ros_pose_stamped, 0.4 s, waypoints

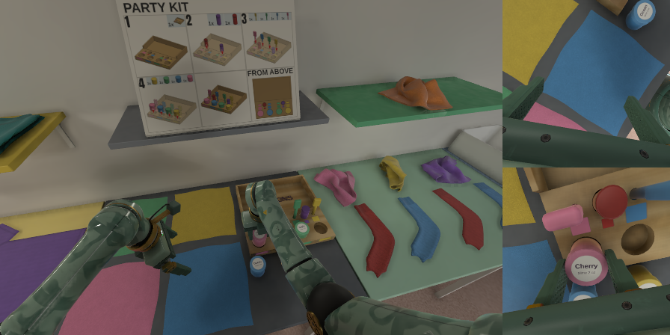R 464 -120 74, 1 0 -100, 0 -100 0, 50. L 407 123 171, 11 -32 -94, -94 -35 1, 110. Base. Head -12 42. Camera 117 -17 709, 73 -16 -67, -21 -98 0
right_pose: {position: {x: 0.4636, y: -0.1199, z: 0.0736}, orientation: {x: 1.000, y: 0.001, z: 0.004, w: 0.001}}
right_gripper: {position: 0.0502}
left_pose: {position: {x: 0.4069, y: 0.1234, z: 0.1705}, orientation: {x: 0.808, y: -0.563, z: 0.139, w: 0.101}}
left_gripper: {position: 0.1100}
base: {forward: 0.0000, left: 0.0000, turn_left: 0.000}
head: {pan: -0.211, tilt: 0.733}

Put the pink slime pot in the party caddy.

right_pose: {position: {x: 0.4631, y: -0.1198, z: 0.0659}, orientation: {x: 1.000, y: 0.001, z: 0.001, w: 0.002}}
right_gripper: {position: 0.0402}
left_pose: {position: {x: 0.4066, y: 0.1230, z: 0.1712}, orientation: {x: 0.808, y: -0.563, z: 0.139, w: 0.101}}
base: {forward: -0.0001, left: 0.0000, turn_left: 0.000}
